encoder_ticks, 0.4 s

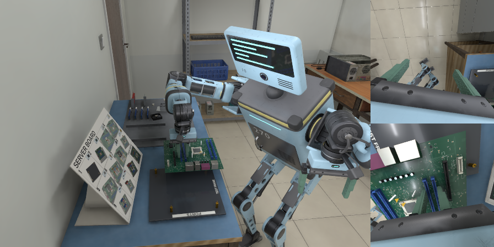R joints 139 38 -101 107 -78 86 6, 496 -165 85, 0 0 -100, 87 -49 0, 25. L joints 153 75 -87 117 114 -115 93, 381 379 225, -1 1 -100, 71 -71 -1, 110. Torso joints 322. Base. Camera 1019 610 751, -50 -72 -48, -82 57 -1
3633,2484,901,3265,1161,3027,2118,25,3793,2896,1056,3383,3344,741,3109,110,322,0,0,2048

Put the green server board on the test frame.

3601,2292,905,3007,1176,3024,2046,0,3794,2896,1057,3383,3345,740,3110,110,321,0,0,2048
